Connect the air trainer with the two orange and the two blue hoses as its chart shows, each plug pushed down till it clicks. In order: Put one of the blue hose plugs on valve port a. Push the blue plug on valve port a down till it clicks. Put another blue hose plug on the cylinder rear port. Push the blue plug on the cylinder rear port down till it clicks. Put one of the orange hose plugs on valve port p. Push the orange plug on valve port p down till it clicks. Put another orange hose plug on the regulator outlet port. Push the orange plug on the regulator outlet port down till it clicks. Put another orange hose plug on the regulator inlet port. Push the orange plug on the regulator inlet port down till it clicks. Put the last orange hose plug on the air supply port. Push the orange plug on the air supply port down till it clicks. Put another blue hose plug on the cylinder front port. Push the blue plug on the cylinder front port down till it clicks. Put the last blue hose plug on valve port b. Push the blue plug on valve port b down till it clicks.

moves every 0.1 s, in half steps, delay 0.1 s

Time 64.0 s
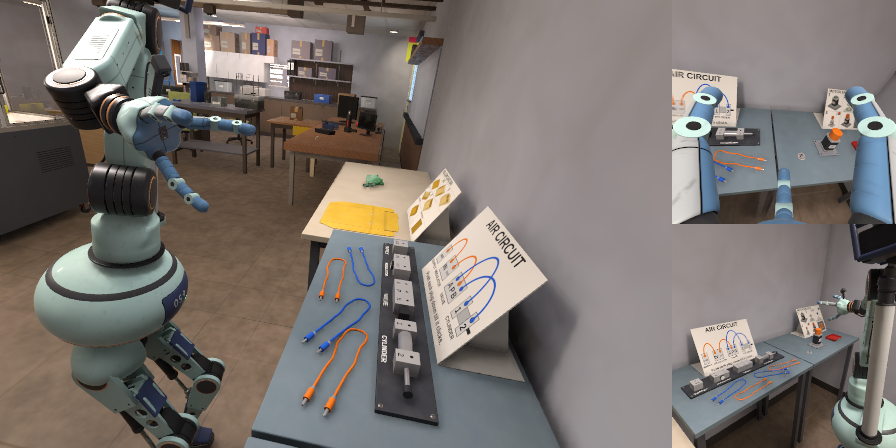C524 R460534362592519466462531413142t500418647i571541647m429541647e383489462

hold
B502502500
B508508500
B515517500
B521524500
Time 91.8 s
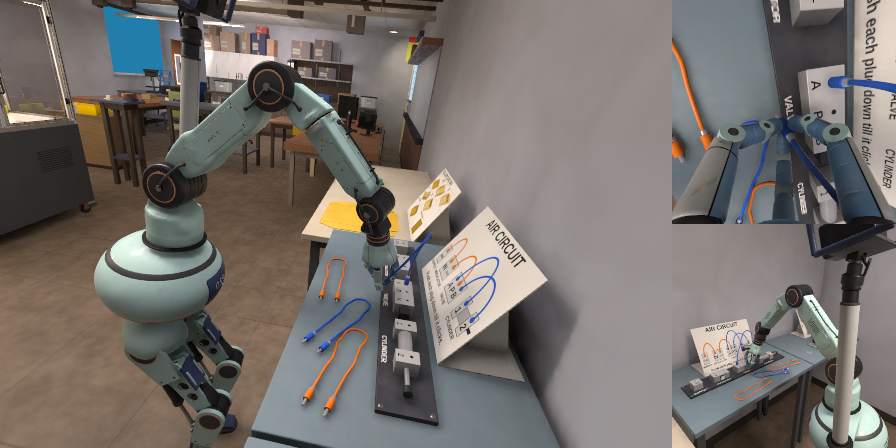C524 R545631434521597515569496428009t500490645i512507646m488507646e469512439

R512470405467506503500
R514476405469506499500
R521480409468506497500
R526486421468506492500
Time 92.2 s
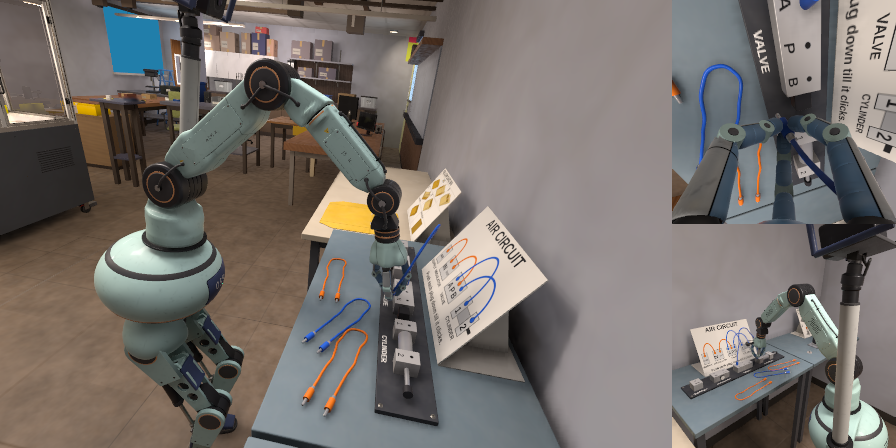C524 R549624411521597488565477428009t500490645i512507646m489507646e468512437

R528492438469506490500m517494490
R531498458469504486500
R530504477471502482500
R523508492476500485500
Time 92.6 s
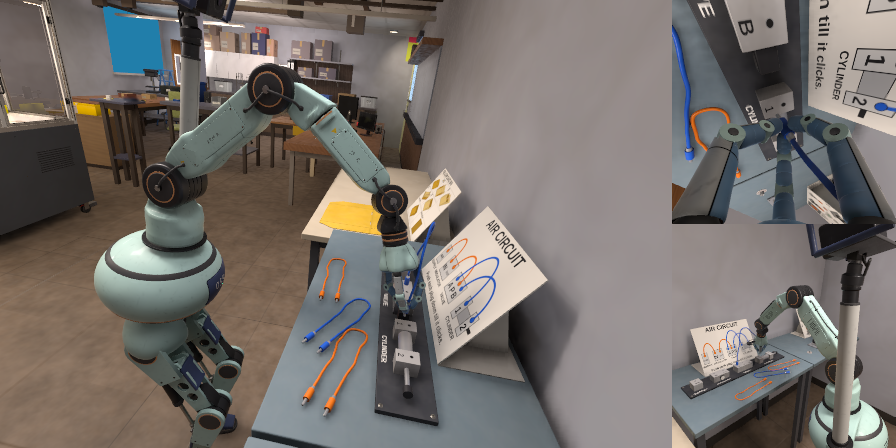C524 R556624401530590467560456433009t500490645i512507646m489507646e470514438

R512510499489500492500
R504510502t500505498i483495491m516495491
R500506500
hold
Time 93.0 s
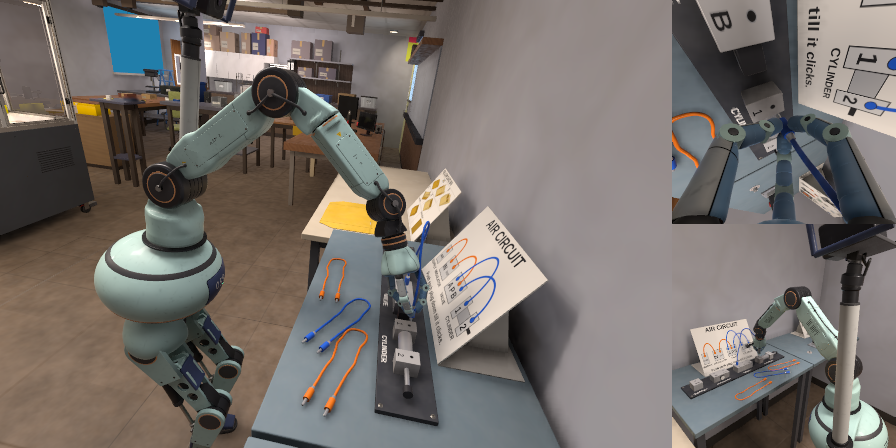C524 R557625400533587463558450436009t500489645i512507646m489507646e471515439

hold
hold
R501506498503500504500
R503512499506500506500
R502516501507500504500
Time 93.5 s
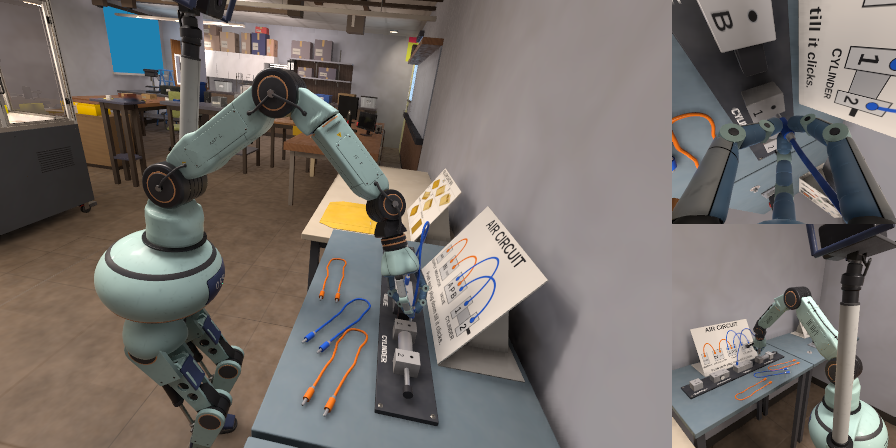C524 R557626400531588464559452435009t500489645i512507646m489507646e472516438

R502514501
R500510500
R500508500t500505498
R499510502
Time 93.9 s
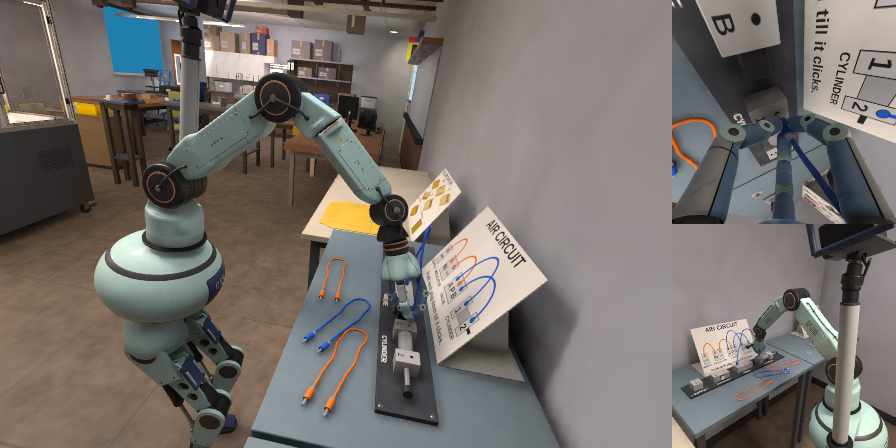C524 R557629401530589466559454434009t500489645i512507646m489507646e473518437

R500510500
Rt500504498i483496491
hold
hold
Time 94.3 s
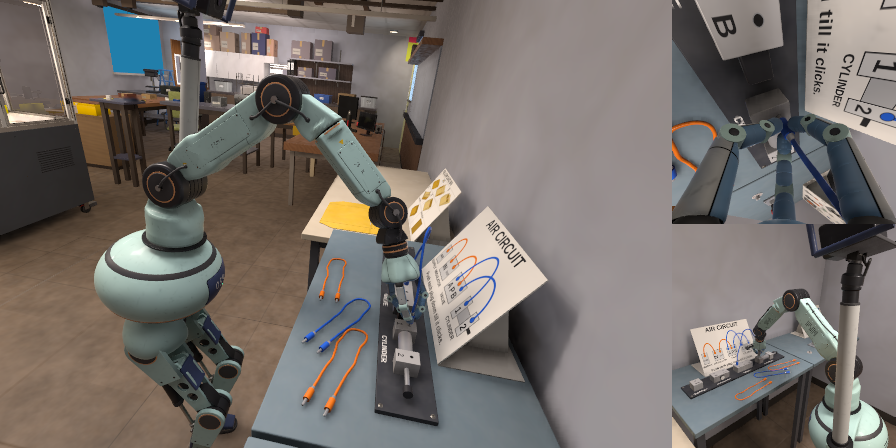C524 R557630401531589466559454434009t500490645i512507646m489507646e474518437

hold
R500508500
R500514500
hold
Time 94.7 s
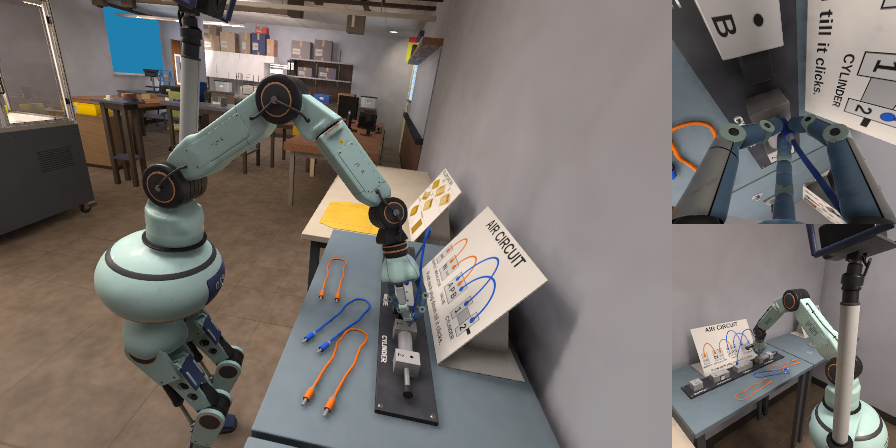C524 R557631401531589466559454434009t500490645i512508646m489507646e474519437

Rt500503499m517495491
Ri483495490
Rm517495490
Rt500502499i487496493m513496493
R501502498t500501500i495499498m505499498
R503496499t500499500i501500500m499500500
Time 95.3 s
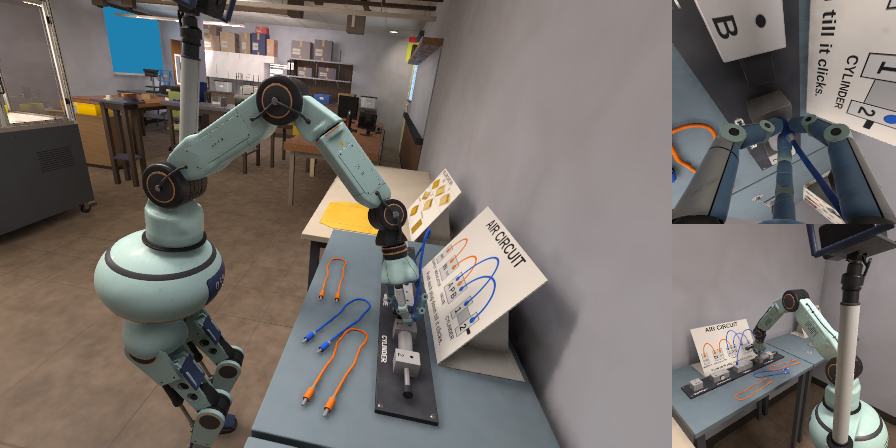C524 R557631401531589466559454434010t500490645i512508646m489508646e474519437

R502492501t500496500i502501500m497501500
R500488500t500497500
R497486501i501501500m499501500
R497486501
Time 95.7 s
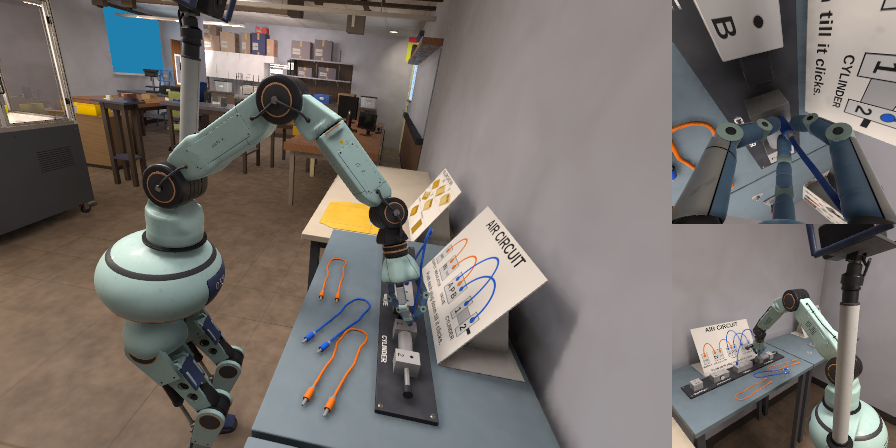C524 R557629401531589466559454434015t500486645i515509646m486508646e473518437

hold
R500496500t500498500
Rt500497501
Rt500502502i497498501m503498501
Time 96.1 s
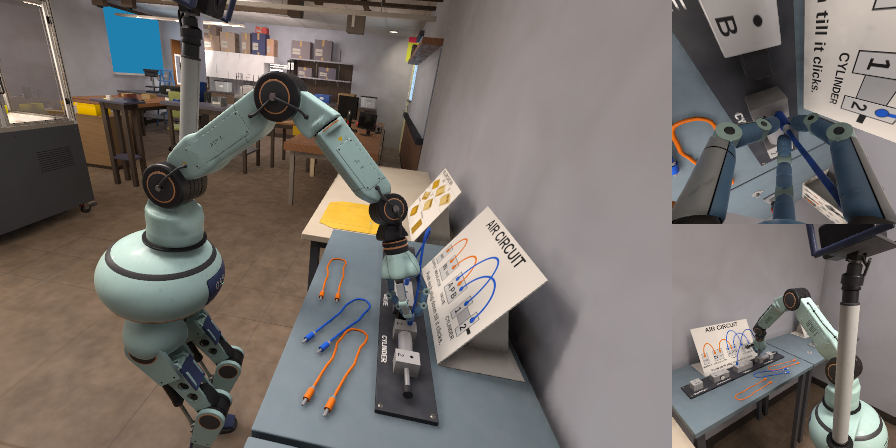C524 R557628401530589466559454434017t500485646i515509646m486509646e473517438

Rt500503501
Ri496497500m504497500
Rt500503499i496497498m504497498
Rt500509496i490494494m510494494
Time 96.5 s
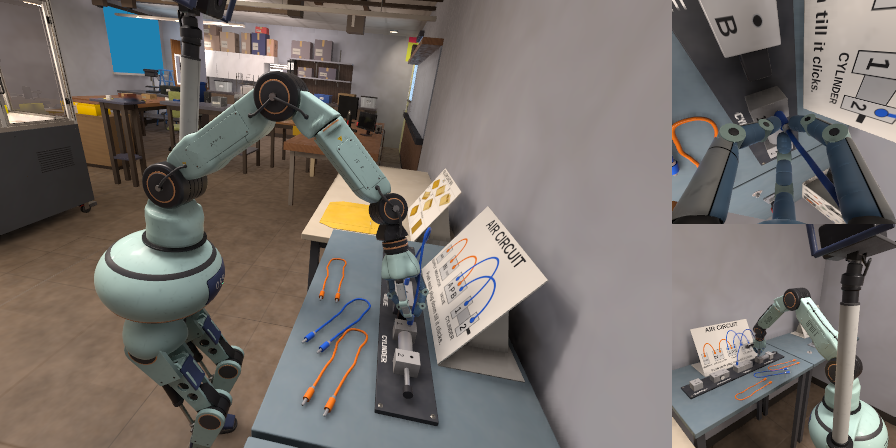C524 R557628401531589466559454434010t500488647i512507647m489506646e473517438

Rt500510495i489493493m510494493
R500504500t500510495i487493493m511494494
R500508500498500499500t500512494i485491491m513493492
R500514500t500513493i483490489m515491490
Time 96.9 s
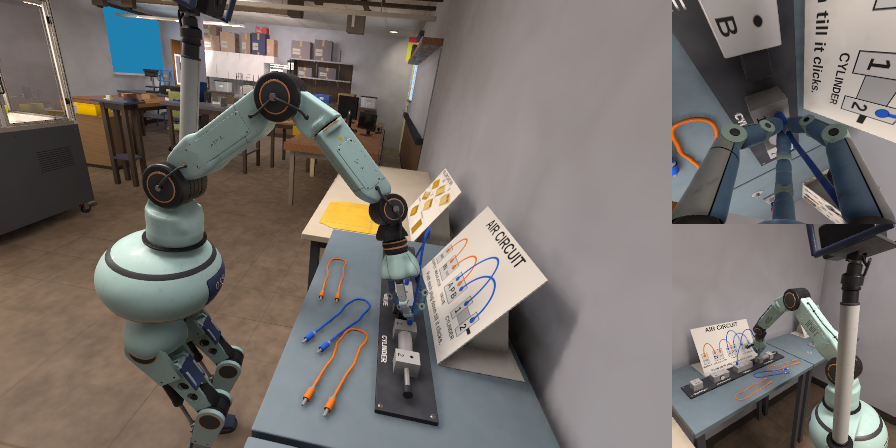C524 R557628401531589466559454434006t500490646i511507646m491505645e473517438

R500520500t500514492i481489487m518490488
R500524500t500516491i479487485m519488486
R500526500t500517490i477486483m521487484
R501524498
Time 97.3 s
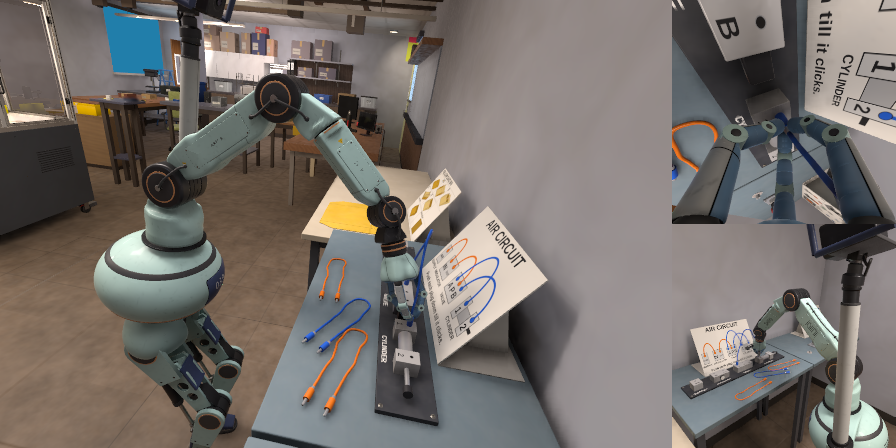C524 R557630401531588465559453434005t500492645i510507645m492506645e474518438

R501522498
hold
R501518498
hold
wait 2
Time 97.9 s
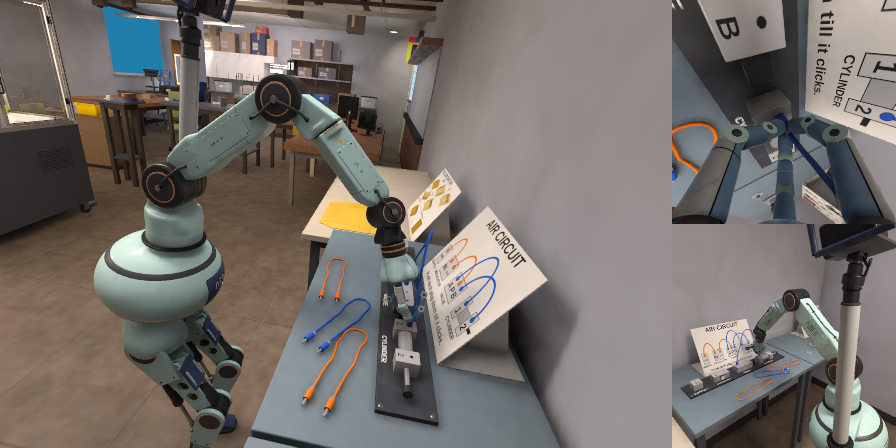C524 R557630401532588465559453434005t500493644i510508645m492507644e474518438

R501516498
R501514498
R501512498t500515491i477485484m521486485
Rt500508495i484489490m514490491
R501510498t500495499i498497497m500498498
Rt500486502i508503501m490504502
R500508500t500485502i510504501m488505502
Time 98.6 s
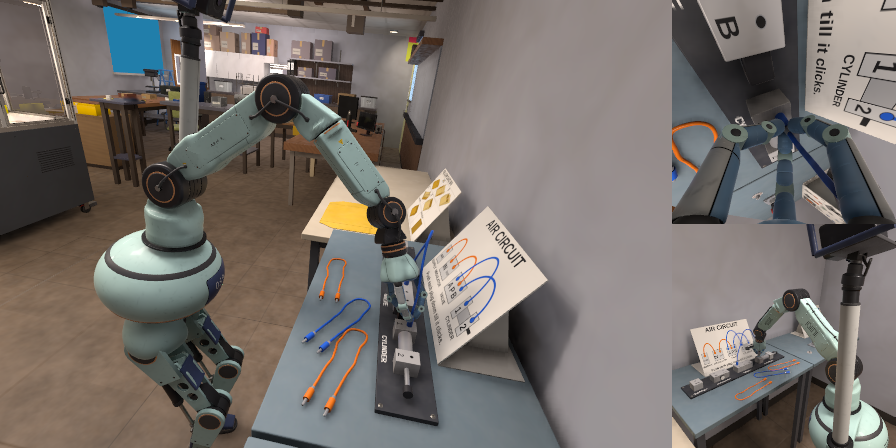C524 R557630401531588465559453434008t500490644i511508645m491507644e474518438

Rt500488502i510504502m488506503
R497498501t500496501m494503501
R495492504i501501500m499501500
R494490506499498502500i499500500
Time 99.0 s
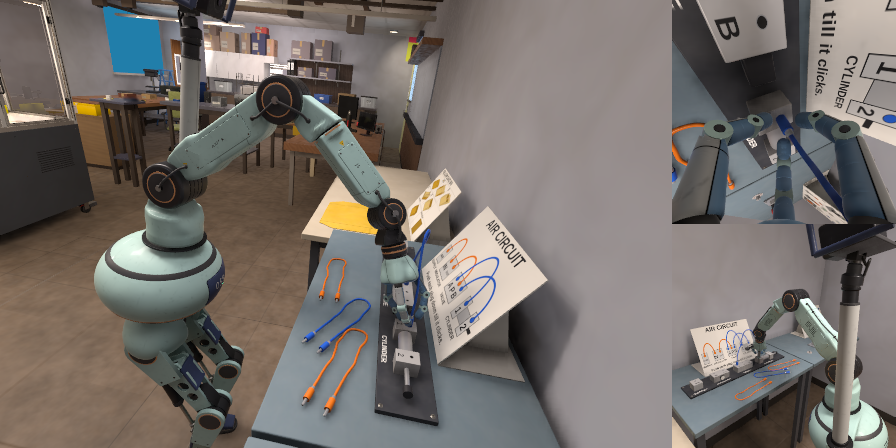C524 R557631401531589465559454434032t500476647i521512647m479512647e473518438

R493490510497488510500
R489490512492478519500
R487488516490472524500
R485488519490472524500
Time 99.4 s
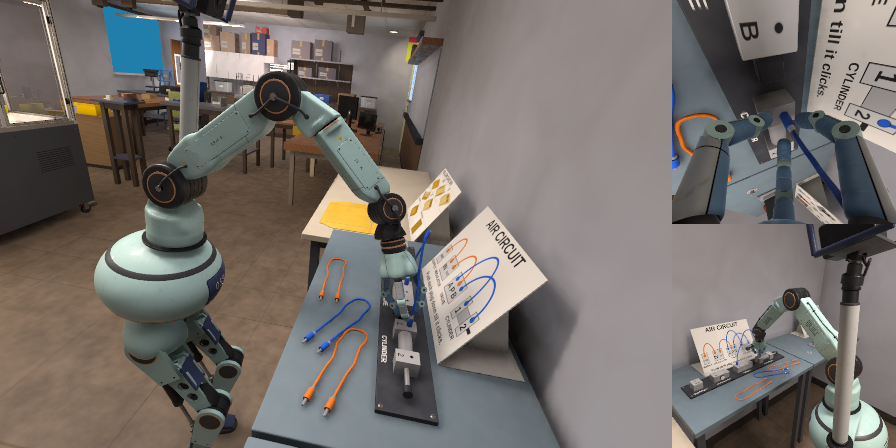C524 R555628403528590465568456441031t500477647i520512646m480512646e472516439

R482490522490472524500
R478490525490472524500
R476490528491472525500
R472492531491472525500
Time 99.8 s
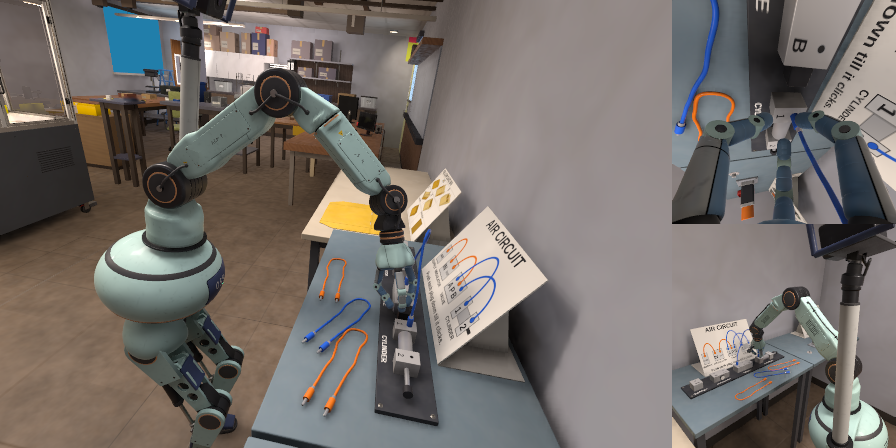C524 R550626408518591463587467464031t500477647i520512646m480512646e471514443

R470494532492472523500
R469494533492472523500
R467496537491470525500
R465500536491472525500
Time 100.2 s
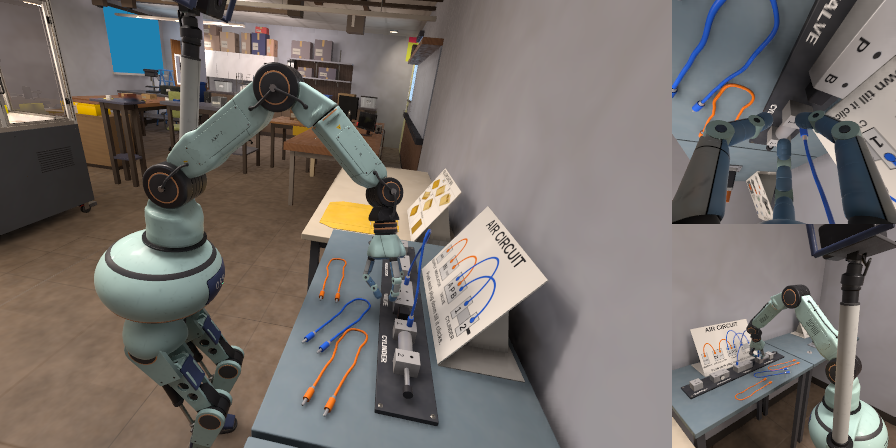C524 R543624415511591460597482486031t500477647i520512646m480512646e469512447

R462502537491472525500
R462504538491472525500
R462506538492472523500
R461508540492472523500
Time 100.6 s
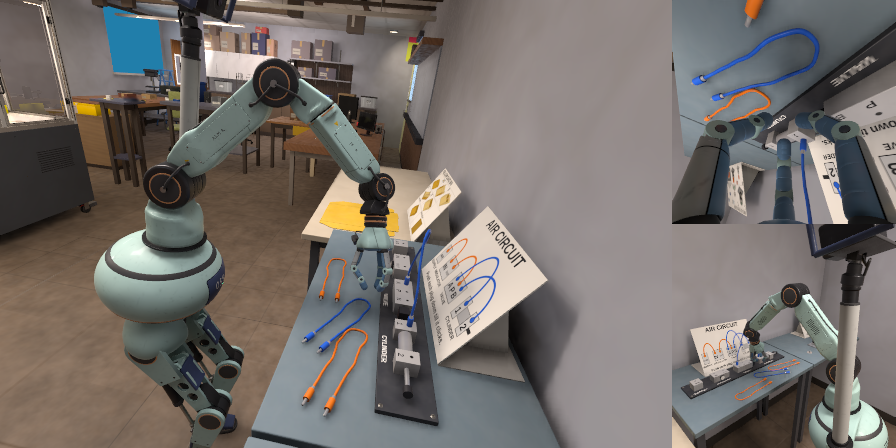C524 R535625423504589456600500508031t500477647i520512646m480512646e468510452

R461510540491472525500
R462512538493472526500
R462514537493472526500
R463516535493472526500
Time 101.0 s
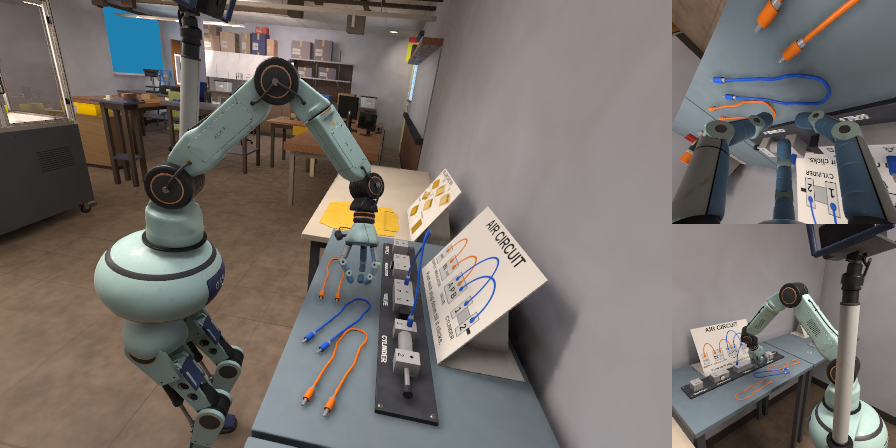C524 R526627431498587451594518529031t500477647i520512646m480512646e467510457

R465516531493472526500
R466516530494474524500
R470516527494474524500
R473516524493472526500
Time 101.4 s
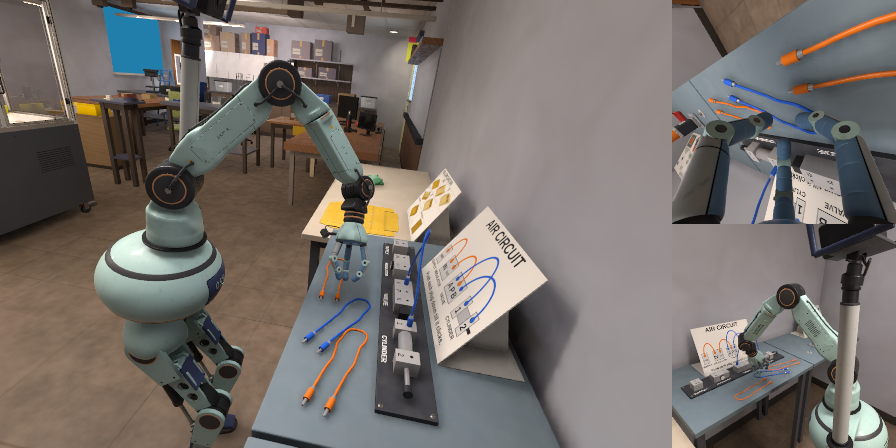C524 R519629437494584446583535544031t500477647i520512646m480512646e468511461

R475516521492472528500
R479518518493472526500
R484516514493474526500
R485516510493474526500
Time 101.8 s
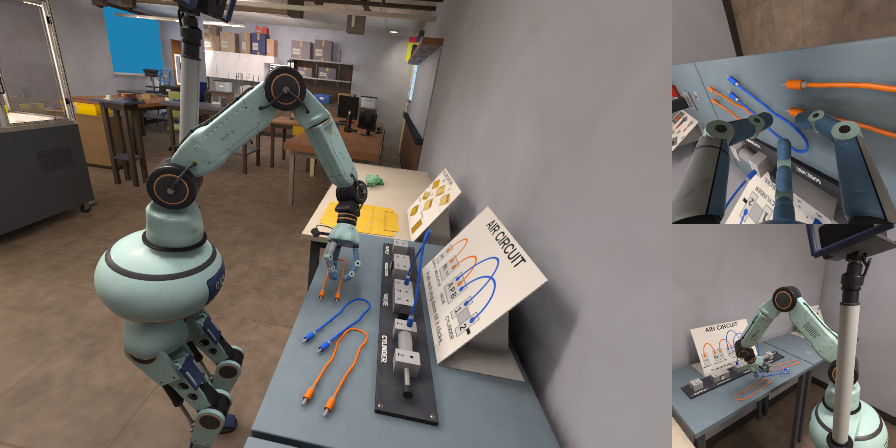C524 R514633442490579440563552558031t500477647i520512646m480512646e470513466

R487514507493474526500
R491514504493474526500
R494514503492474528500
R496512503492474528500
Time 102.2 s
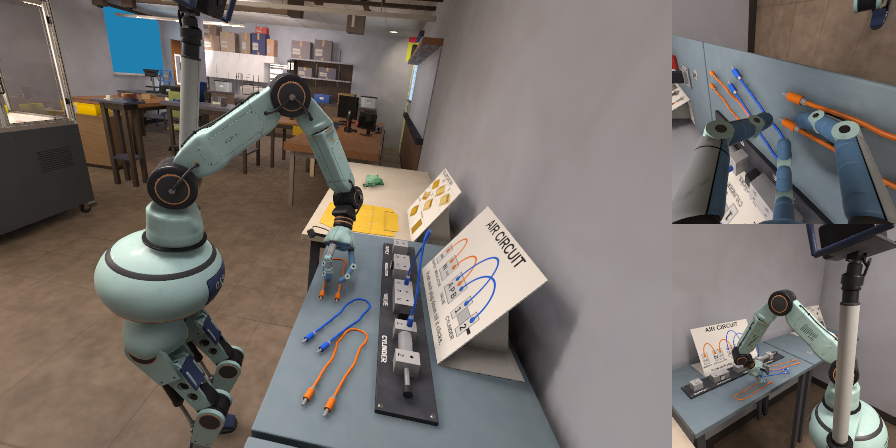C524 R511636443488573433537566565031t500477647i520512646m480512646e473519470

R497510501492474528500
R498508499491476525500
R498506499494486515500
hold
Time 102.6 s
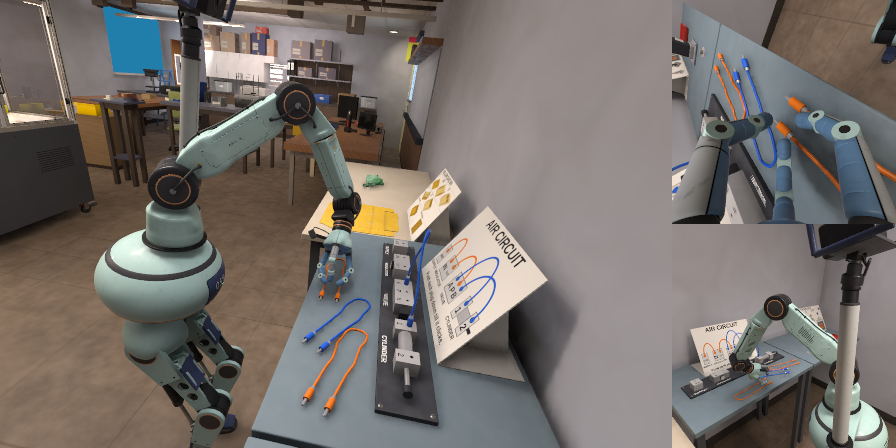C524 R510638443487567427513574566031t500477647i520512646m480512646e475522473

hold
R511508488500494500500t500504500i497498500m504498500
R523514478498490499500t500506498i494496498m506496498
R523522478498490499500t500503500i497498500m503498500
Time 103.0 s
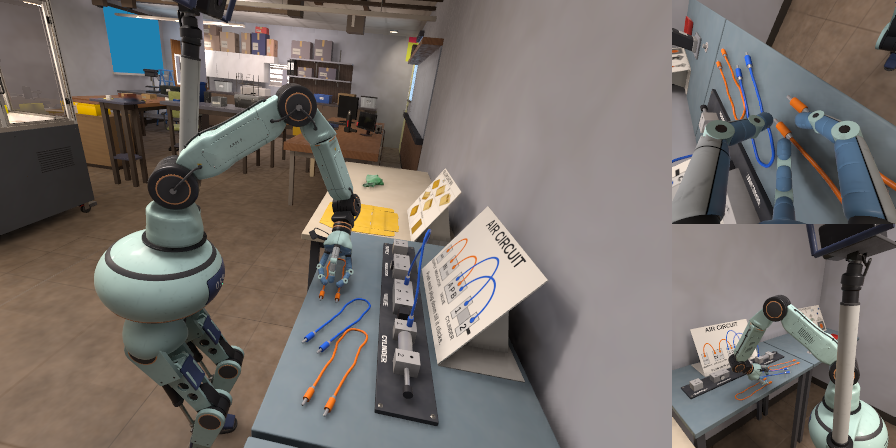C524 R511639442489566426509575565029t500478647i519511647m480512646e476523473

R519526481498490499500t500506498i492495497m507496497
R512528486498492499500t500499501i501501501m499501501
R505524491501494498500i502501501m498501501
R500514496501496498500
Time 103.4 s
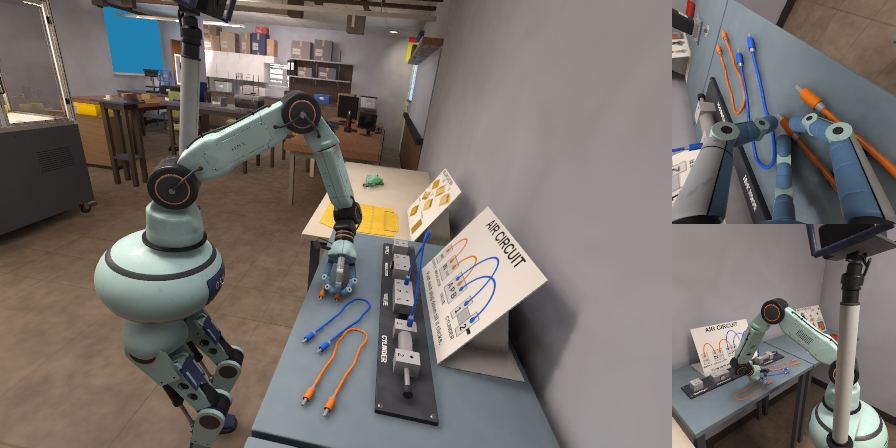C524 R515645438494565424504576565018t500482646i514508645m485509645e479528471

hold
Ri503504502m498503502
Ri503505502m498504502
Rt500505500i498502502m502501502
R501500498500504500500i498501502m503500501
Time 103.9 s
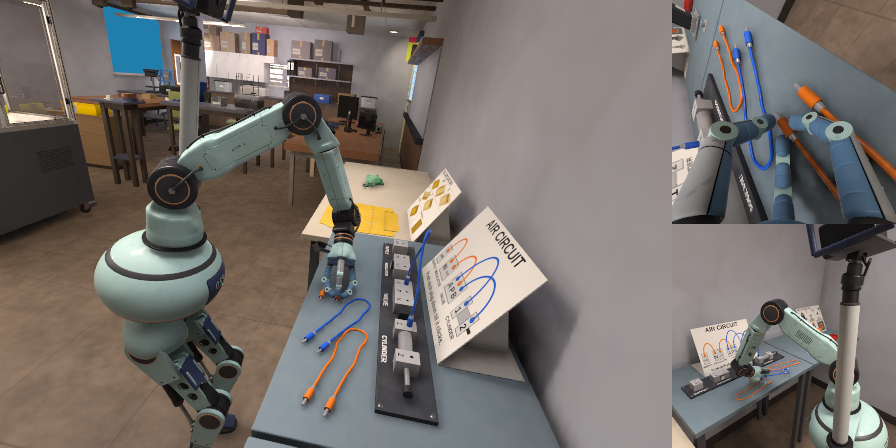C524 R516645438496565424504576565019t500481647i515507645m485507645e479528471

R500498500502508501500t500505500i497500501m504500501
R500500500t500501500i499501500m502501500
R501502498500502500500t500503498i495499497m505498497
R500504500t500506497i491496495m509496495
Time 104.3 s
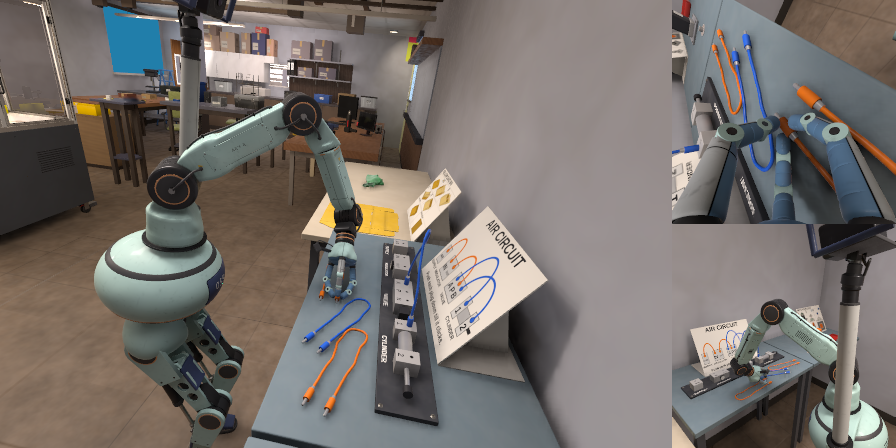C524 R516645438493566425506575565014t500486647i514506647m487507647e480528471

Rt500507496i489496494m510495494
Rm510496495
hold
Rt500502499m510497495
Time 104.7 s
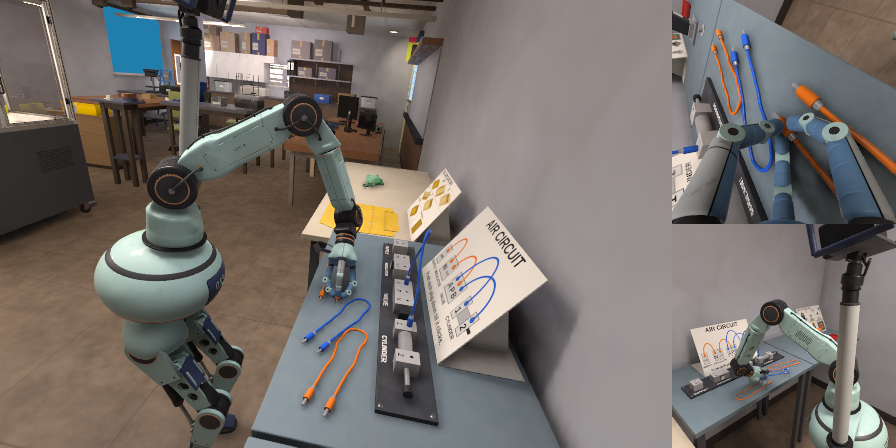C524 R516646438493566425506575565008t500491644i512504645m487505645e480528471

R500498500
R502494501
R501490503
R500484504
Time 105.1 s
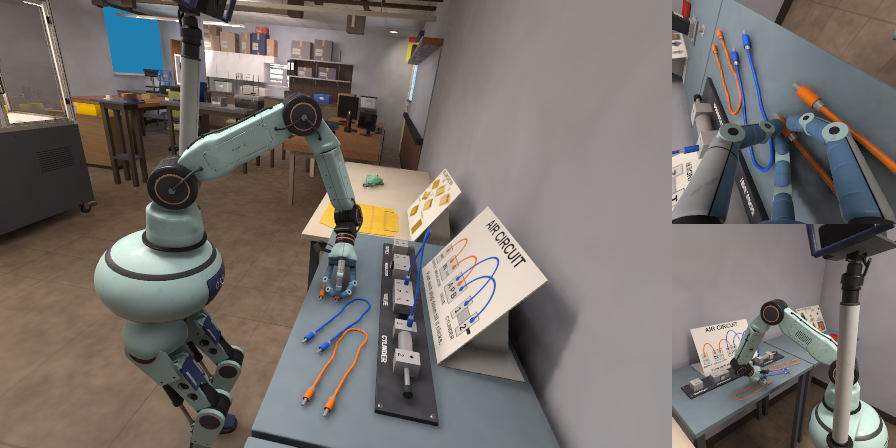C524 R516645438493566425506575565008t500491644i512504645m488505645e479528471

R499480506
R501476507m511498495
R501474507t500501500
R500484504
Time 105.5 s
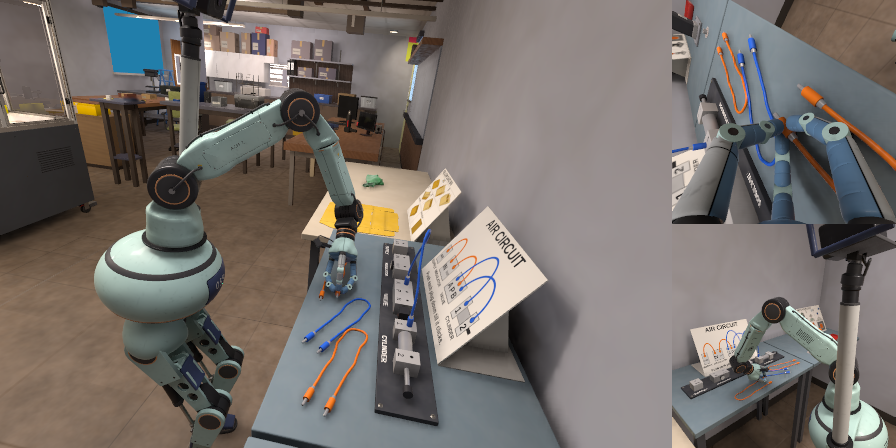C524 R516640439493566425506575565008t500491644i512504645m488505645e477524471

hold
Ri489498495
hold
R500500500501502498500
R500496500509508491500
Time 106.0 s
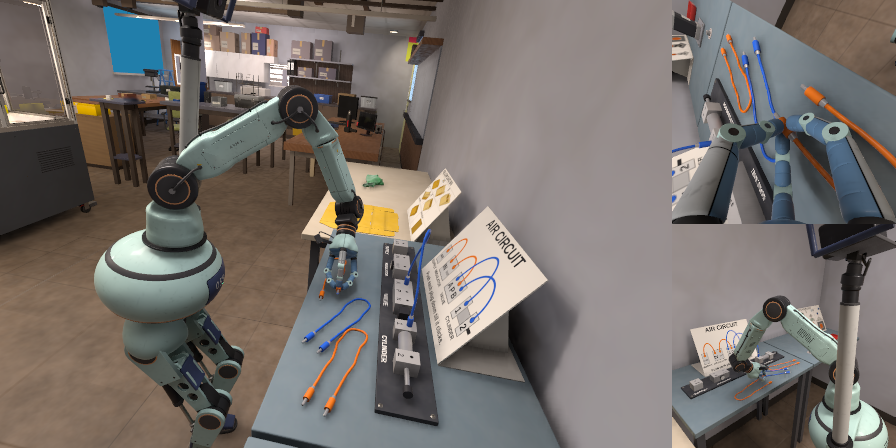C524 R516639440493566425506575565008t500491644i512504645m488505645e477524471

R500492500520514483500
R497488496525518479500
R496486498527520478500
R496486500527518478500
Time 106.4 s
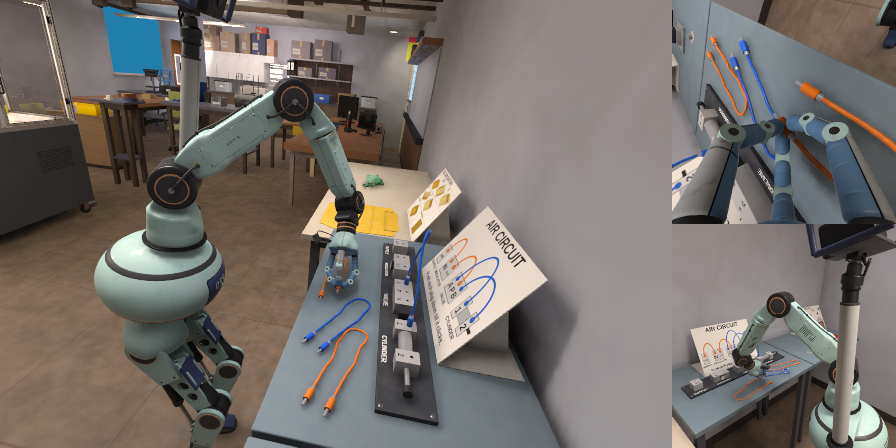C524 R515637440494576436523564574008t500491644i512504645m488505645e472516466

R496484498526518477500
R498482499526520477500
R500482500526518480500
R505482498526518480500
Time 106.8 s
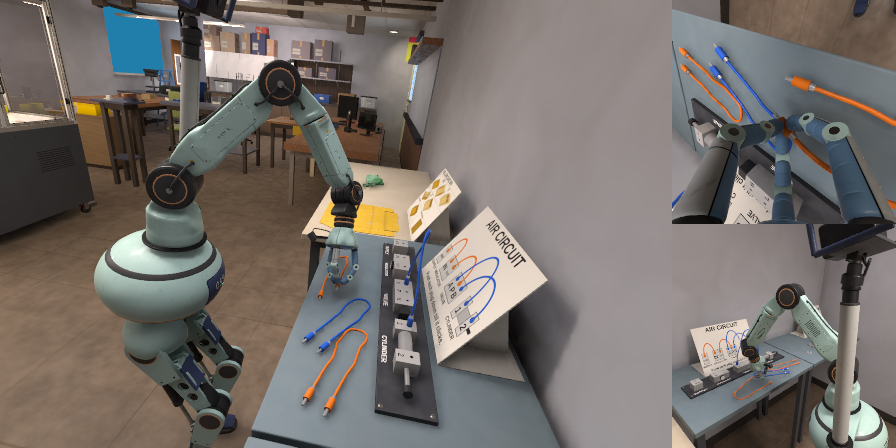C524 R515635440499587450541546579008t500491644i512504645m488505645e466509461

R511480497526518477500
R521480495526518477500
R529480493525518479500
R540482494525518479500i488498495
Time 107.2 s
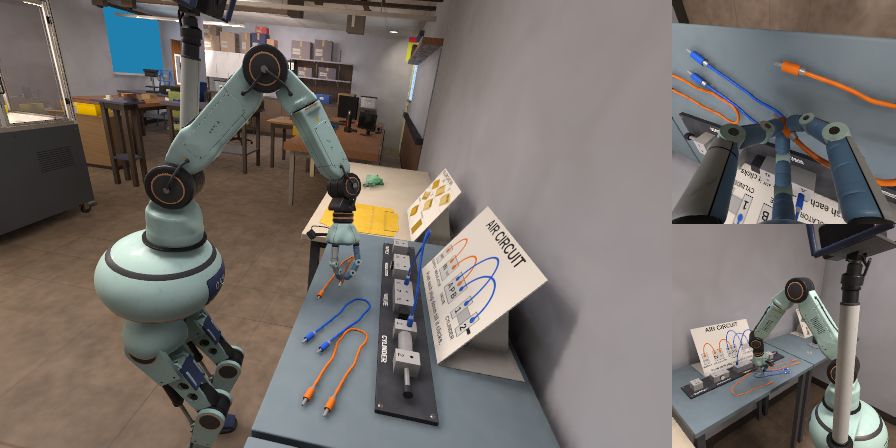C524 R519630440509595469559519578008t500491644i513505645m488505645e459502454

R549482492527518478500
R557484490527518478500
R565484489526518477500
R572488488526518477500
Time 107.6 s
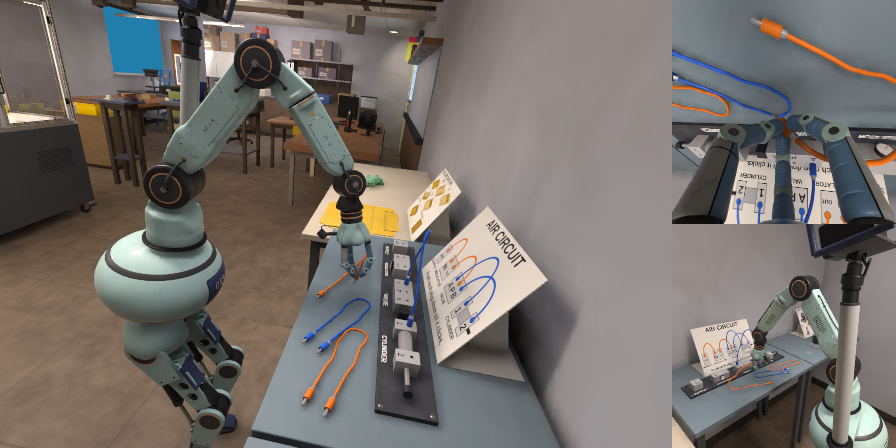C524 R530627439521597486571495571008t500491644i513504646m488505645e458502449

R573490486526518477500i488499494
R570492487526518477500
R567494488526518477500
R562496490526518477500
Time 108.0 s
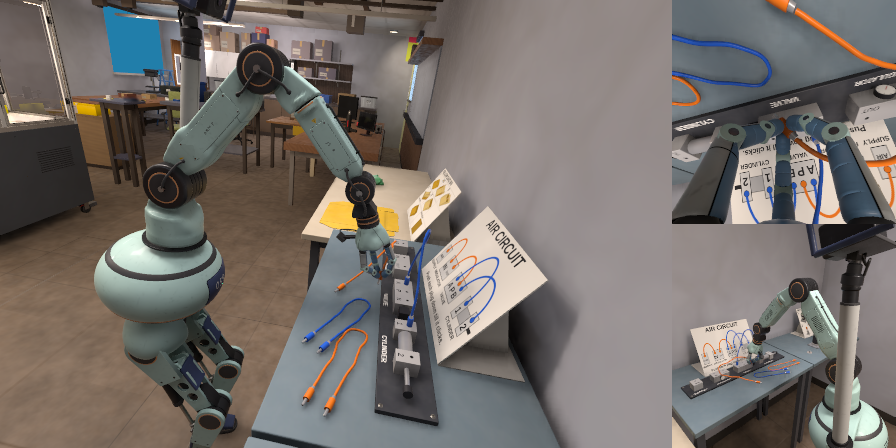C524 R546624436536593500577470557008t500491644i512504645m488506645e463506445

R557498491526518477500
R547500493526518477500
R535502494526518477500
R525502495527518476500
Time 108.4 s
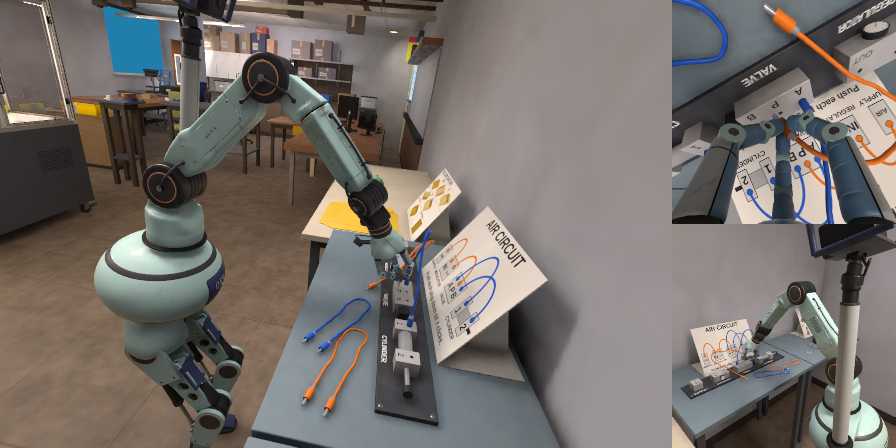C524 R558624435551585510577449538008t500491644i512504645m488506645e466509440

R518502496526516477500
R513504498515510485500
R504510500506504494500i487500495
Rt500500499
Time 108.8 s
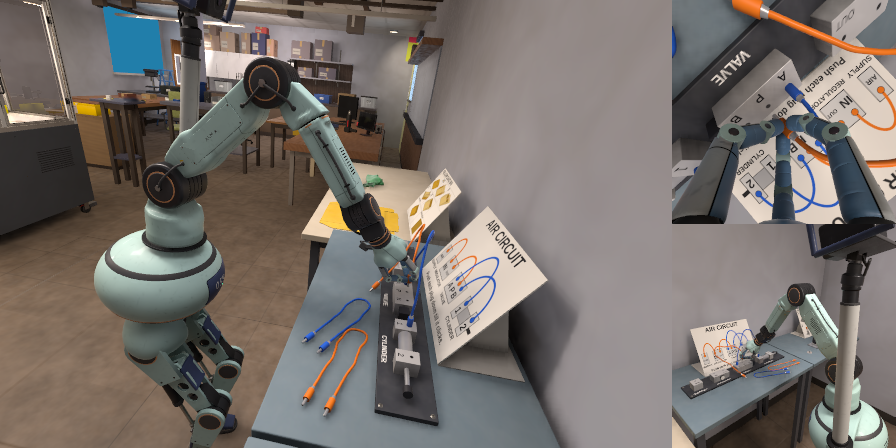C524 R562625434562577516573436523008t500491644i512504645m488506645e468511438

Rt500499500i487500494
hold
R500500500
Rt500501500
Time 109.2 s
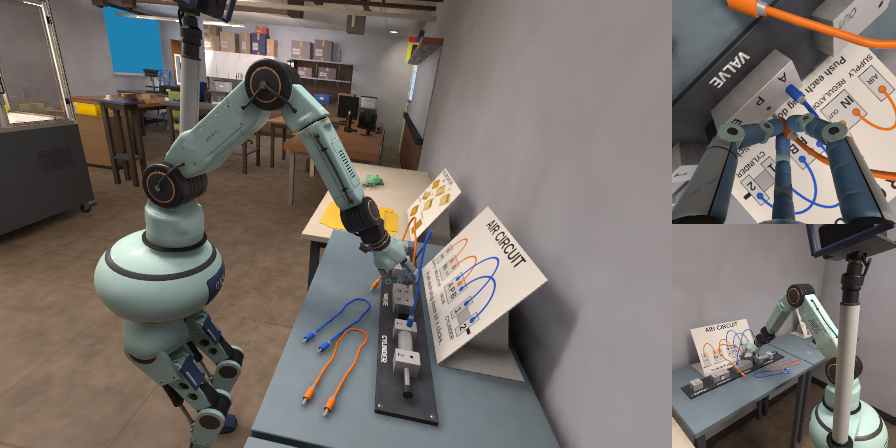C524 R562626434562576516573435522008t500490644i512504645m488505645e468512438

hold
Rm511497494
hold
R500502500504500497500
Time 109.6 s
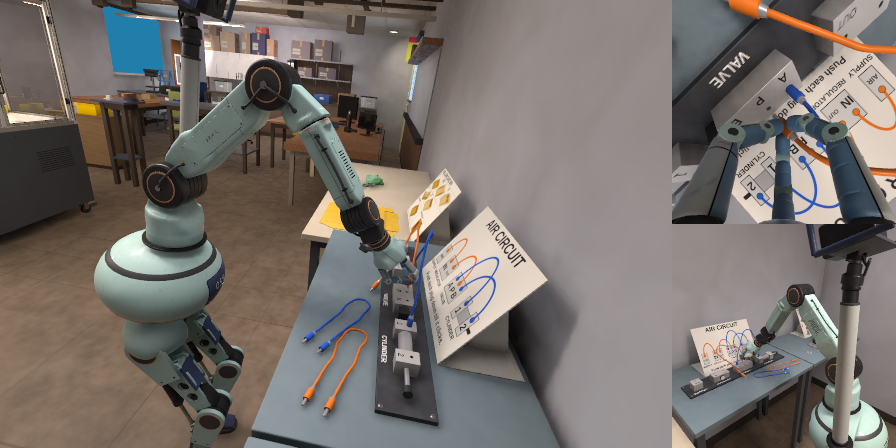C524 R562626434562576516573435522008t500491644i512504645m488505645e468512438

R499506497511500497500
R498510495514500496500
R500512496
R498514499
